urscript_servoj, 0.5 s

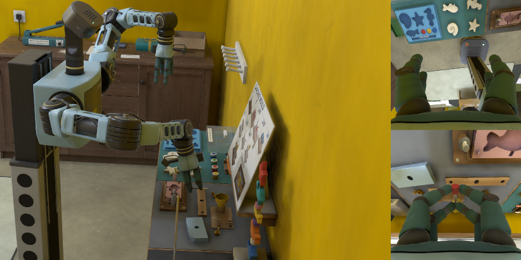R joints 99 33 -110 105 -102 67 158, 504 -90 105, 28 3 -96, -13 99 -1, 9, tips 19 -13 130, 19 12 131, -19 6 128, -19 -7 129. L joints 11 123 22 122 -44 97 -52, 316 291 371, 0 0 -100, 0 -100 0, 112, tips 19 66 131, 19 -66 131, -19 -66 131, -19 66 131. Torso joints 668. Base. Camera 639 -1681 1011, -8 91 -40, 99 12 6
servoj([1.7323, 0.5687, -1.9282, 1.8253, -1.7868, 1.1619, 2.7575]) # right
rq_move(235) # right
set_thumb([0.019, -0.013, 0.130]) # right
set_index([0.019, 0.012, 0.131]) # right
set_middle([-0.019, 0.006, 0.128]) # right
set_ring([-0.019, -0.007, 0.129]) # right
servoj([0.1903, 2.1475, 0.3778, 2.1268, -0.7757, 1.6958, -0.9042]) # left
rq_move(0) # left
set_thumb([0.019, 0.066, 0.131]) # left
set_index([0.019, -0.066, 0.131]) # left
set_middle([-0.019, -0.066, 0.131]) # left
set_ring([-0.019, 0.066, 0.131]) # left
set_torso([0.668])
set_base([0.000, 0.000, 0.0000])

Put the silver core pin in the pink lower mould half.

servoj([1.3826, 0.4011, -1.6282, 1.9986, -2.0628, 1.5016, 3.0500]) # right
rq_move(255) # right
set_thumb([0.019, -0.006, 0.128]) # right
set_index([0.019, 0.000, 0.126]) # right
set_middle([-0.019, 0.000, 0.126]) # right
set_ring([-0.019, -0.001, 0.126]) # right
servoj([0.1897, 2.1465, 0.3771, 2.1287, -0.7774, 1.6936, -0.9033]) # left
